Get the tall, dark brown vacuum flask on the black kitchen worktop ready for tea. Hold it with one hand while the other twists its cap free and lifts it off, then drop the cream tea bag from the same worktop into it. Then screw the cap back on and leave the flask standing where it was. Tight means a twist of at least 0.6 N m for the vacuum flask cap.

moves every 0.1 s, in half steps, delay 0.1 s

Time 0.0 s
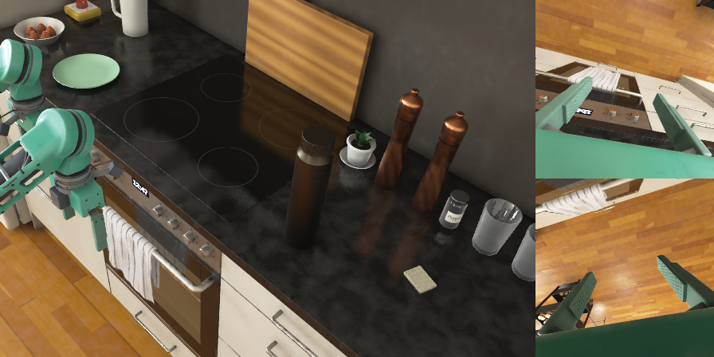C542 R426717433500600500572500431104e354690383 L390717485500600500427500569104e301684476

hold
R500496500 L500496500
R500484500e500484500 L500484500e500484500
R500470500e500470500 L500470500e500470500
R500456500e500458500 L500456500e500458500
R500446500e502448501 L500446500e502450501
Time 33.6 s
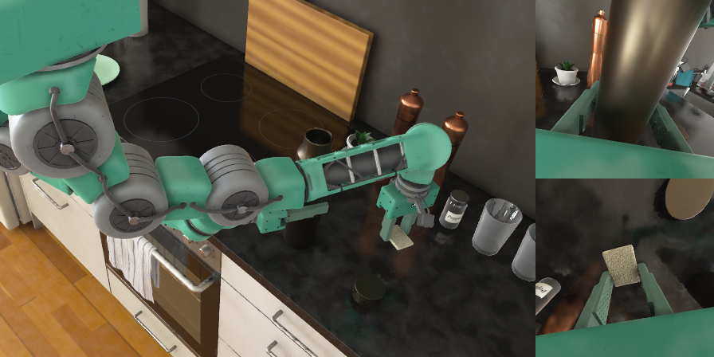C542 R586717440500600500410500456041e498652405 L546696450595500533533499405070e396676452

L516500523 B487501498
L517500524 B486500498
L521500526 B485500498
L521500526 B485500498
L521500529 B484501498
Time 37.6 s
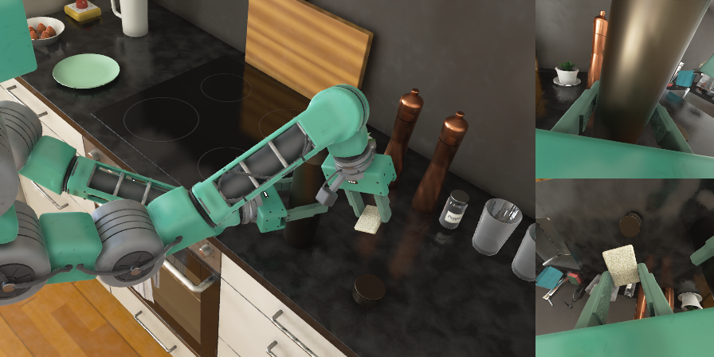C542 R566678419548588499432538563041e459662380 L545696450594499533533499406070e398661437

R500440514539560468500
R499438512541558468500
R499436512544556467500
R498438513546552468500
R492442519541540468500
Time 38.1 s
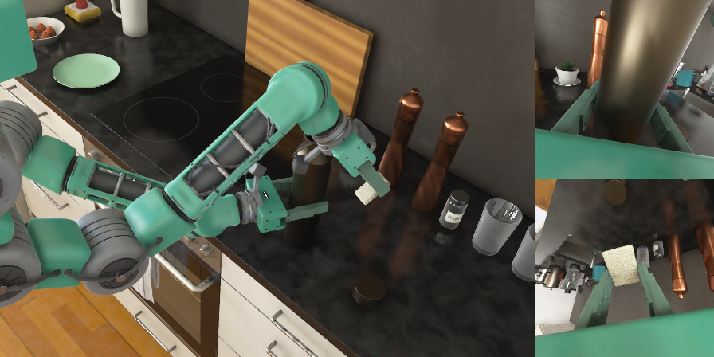C542 R565661422571570498485518597041e453667380 L545696450594499533533499406070e398661437

R483446525535526466500
R472456534523508463500
R462466544509492462500
R456470550498482460500
R454470553492480458500
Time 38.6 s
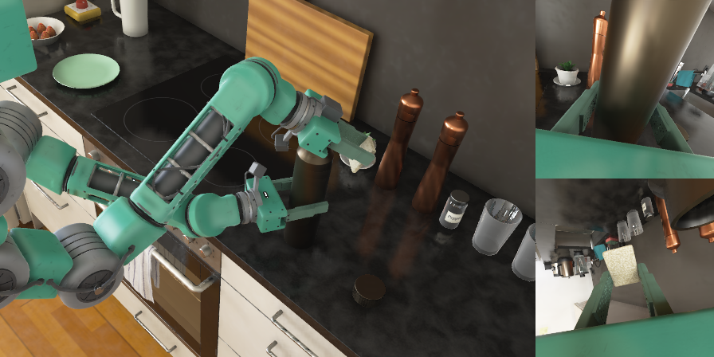C542 R557650432590543506492504600041e441675377 L545696450594499533533499406070e398661437

R450470555492480456500
R448470554492480458500
R451472551491482460500
R457476546493486461500
R466492535496490471500
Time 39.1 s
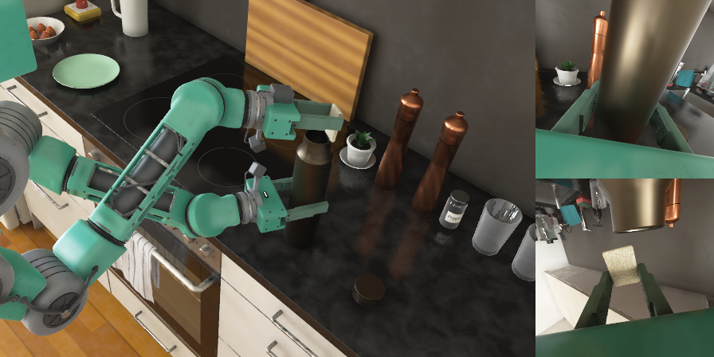C542 R544642446598508519480518596041e429681369 L545696450594499533533499406070e398661437

R478504521497494483500
R490510510498496492500
R498510503
hold
hold
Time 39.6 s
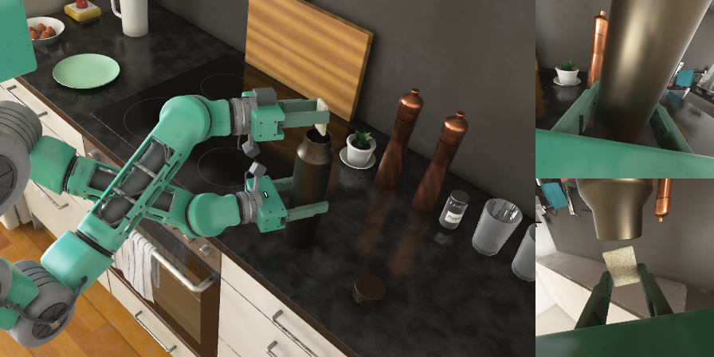C542 R541644449597500522478521595041e427682366 L545696450594499533533499406070e398661437

hold
R500504500
R500508500
R500512500
R500512500
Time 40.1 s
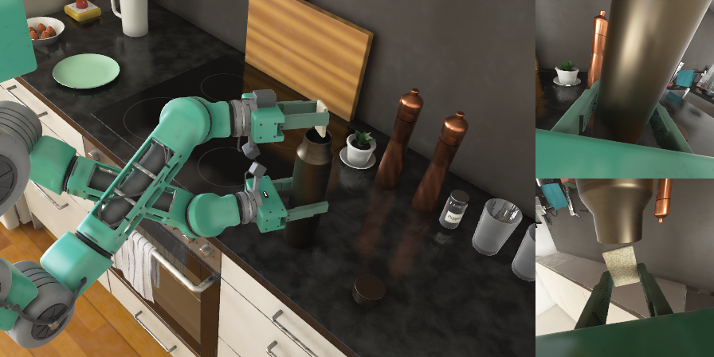C542 R541645449597500522478521595041e427682366 L545696450594499533533499406070e398661437

R499512502
R501512503
R501508503503500499500
R501504503506500502500
R499502502508500503500
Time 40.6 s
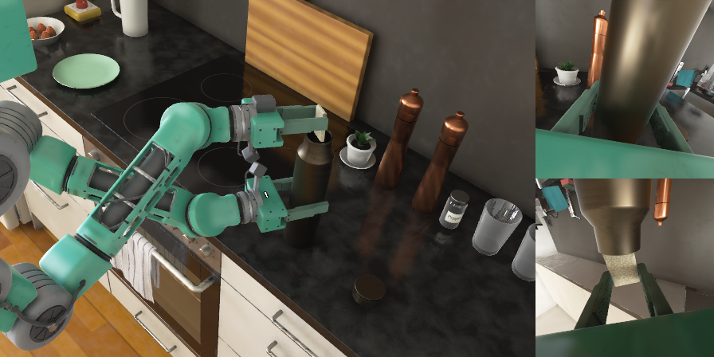C542 R541647450597500522478519596041e426683365 L545696450594499533533499406070e398661437

R499502502511500502500
R500502500512500503500
R502502497515500503500
R502504494515500503500
R502504494515500503500
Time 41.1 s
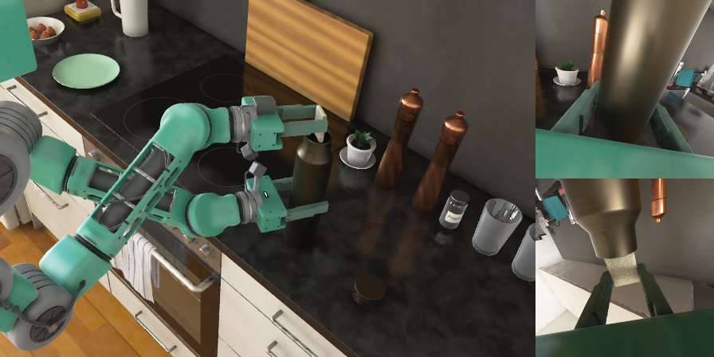C542 R541648449598500522478507597041e426683365 L545696450594499533533499406070e398661437

R501504496512500503500
R502506497508500503500
R501510498
R499512497
R498512499
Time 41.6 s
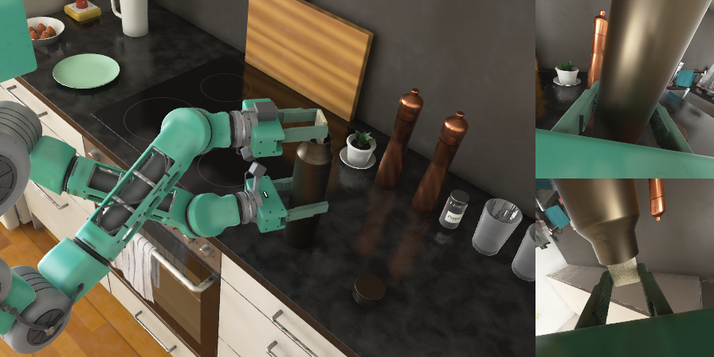C542 R541650448597500522478500597041e425683364 L545696450594499533533499406070e398661437

R500510500
hold
R501502498
hold
hold
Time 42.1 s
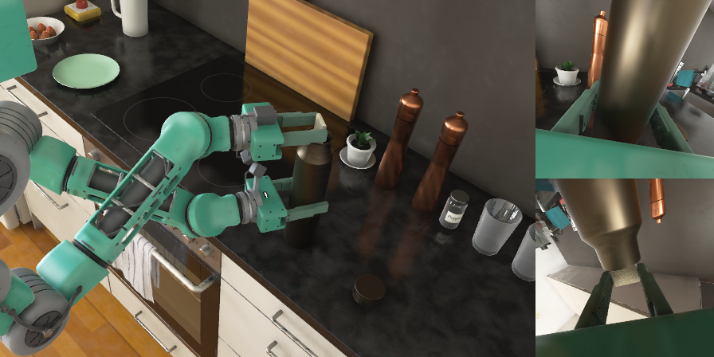C542 R541652448597500522478500597041e425683363 L545696450594499533533499406070e398661437

R500500500500500500521
hold
hold
hold
hold
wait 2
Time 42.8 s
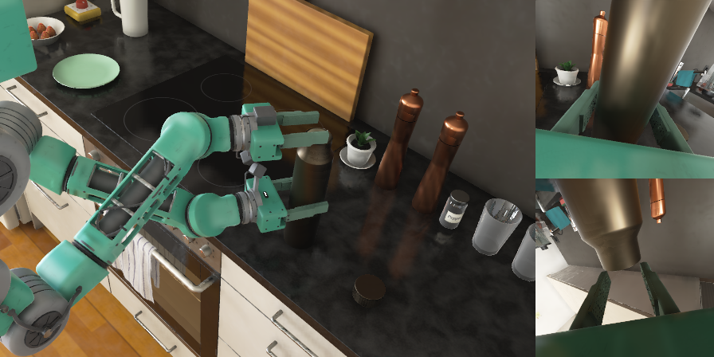C542 R541652448597500522478500597054e425683363 L545696450594499533533499406070e398661437

hold
hold
hold
R500490500500500500520
R500480500
